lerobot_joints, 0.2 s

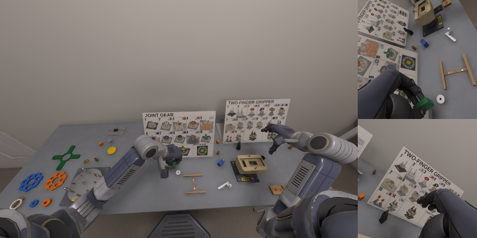R joints 72 25 -25 115 35 -93 -18, 411 -439 252, 17 -3 -99, 97 -17 17, 96, tips 15 -9 124, 21 102 125, 4 102 126, -13 103 122, -27 100 105. L joints 39 29 -78 110 37 -82 -14, 373 12 138, -1 10 -99, -42 90 10, 8, tips 15 -36 124, 23 -60 125, 6 -59 125, -10 -43 56, -22 -42 51. Torso joints 664. Base. Head -3 46. Camera 113 -5 727, 69 -3 -72, -5 -100 0
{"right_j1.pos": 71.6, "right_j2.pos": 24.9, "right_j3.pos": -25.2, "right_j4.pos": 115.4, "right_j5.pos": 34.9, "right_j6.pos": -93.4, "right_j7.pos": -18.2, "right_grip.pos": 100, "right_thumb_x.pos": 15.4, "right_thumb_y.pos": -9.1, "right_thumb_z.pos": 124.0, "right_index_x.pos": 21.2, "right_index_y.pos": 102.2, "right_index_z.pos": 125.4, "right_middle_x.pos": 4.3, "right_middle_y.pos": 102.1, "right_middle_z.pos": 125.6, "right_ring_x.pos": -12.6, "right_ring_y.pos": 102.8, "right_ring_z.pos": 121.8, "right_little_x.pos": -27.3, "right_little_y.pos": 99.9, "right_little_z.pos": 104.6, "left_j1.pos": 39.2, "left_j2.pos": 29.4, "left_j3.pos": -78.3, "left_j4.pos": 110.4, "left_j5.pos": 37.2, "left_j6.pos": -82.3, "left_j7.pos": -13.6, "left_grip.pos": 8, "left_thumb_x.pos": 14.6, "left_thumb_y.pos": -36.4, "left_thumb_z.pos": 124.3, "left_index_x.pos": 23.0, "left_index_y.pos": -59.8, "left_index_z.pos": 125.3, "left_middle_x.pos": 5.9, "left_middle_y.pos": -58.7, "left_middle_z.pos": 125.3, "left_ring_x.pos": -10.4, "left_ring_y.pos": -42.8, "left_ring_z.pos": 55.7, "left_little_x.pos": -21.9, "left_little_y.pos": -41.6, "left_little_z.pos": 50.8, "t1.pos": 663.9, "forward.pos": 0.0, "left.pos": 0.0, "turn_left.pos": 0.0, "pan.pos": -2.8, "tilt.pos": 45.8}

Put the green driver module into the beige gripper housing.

{"right_j1.pos": 71.6, "right_j2.pos": 24.9, "right_j3.pos": -25.2, "right_j4.pos": 115.3, "right_j5.pos": 35.0, "right_j6.pos": -93.4, "right_j7.pos": -18.2, "right_grip.pos": 100, "right_thumb_x.pos": 15.4, "right_thumb_y.pos": -9.0, "right_thumb_z.pos": 124.2, "right_index_x.pos": 21.1, "right_index_y.pos": 102.8, "right_index_z.pos": 125.6, "right_middle_x.pos": 4.4, "right_middle_y.pos": 102.0, "right_middle_z.pos": 125.6, "right_ring_x.pos": -12.5, "right_ring_y.pos": 103.6, "right_ring_z.pos": 121.7, "right_little_x.pos": -28.0, "right_little_y.pos": 102.2, "right_little_z.pos": 103.3, "left_j1.pos": 24.9, "left_j2.pos": 32.8, "left_j3.pos": -74.8, "left_j4.pos": 107.5, "left_j5.pos": 36.0, "left_j6.pos": -81.8, "left_j7.pos": -6.7, "left_grip.pos": 0, "left_thumb_x.pos": 15.7, "left_thumb_y.pos": -47.0, "left_thumb_z.pos": 120.7, "left_index_x.pos": 22.6, "left_index_y.pos": -55.7, "left_index_z.pos": 123.8, "left_middle_x.pos": 5.9, "left_middle_y.pos": -53.8, "left_middle_z.pos": 123.1, "left_ring_x.pos": -10.1, "left_ring_y.pos": -42.2, "left_ring_z.pos": 55.8, "left_little_x.pos": -21.3, "left_little_y.pos": -41.1, "left_little_z.pos": 51.6, "t1.pos": 663.9, "forward.pos": -0.1, "left.pos": 0.2, "turn_left.pos": 0.0, "pan.pos": -2.8, "tilt.pos": 45.8}
